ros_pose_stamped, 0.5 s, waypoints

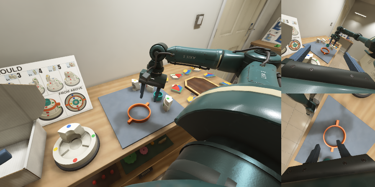R 372 -390 138, 2 21 -98, 86 50 12, 54. L 390 60 278, 18 -98 -7, -96 -19 18, 110. Base. Camera 90 -60 516, 55 -54 -64, -70 -71 0
right_pose: {position: {x: 0.3722, y: -0.3899, z: 0.1380}, orientation: {x: -0.493, y: -0.864, z: -0.095, w: 0.043}}
right_gripper: {position: 0.0542}
left_pose: {position: {x: 0.3903, y: 0.0604, z: 0.2782}, orientation: {x: 0.603, y: -0.414, z: 0.482, w: 0.483}}
left_gripper: {position: 0.1100}
base: {forward: 0.0000, left: 0.0000, turn_left: 0.000}

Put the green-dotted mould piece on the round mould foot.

right_pose: {position: {x: 0.3333, y: -0.5082, z: 0.1208}, orientation: {x: -0.349, y: -0.936, z: -0.051, w: -0.022}}
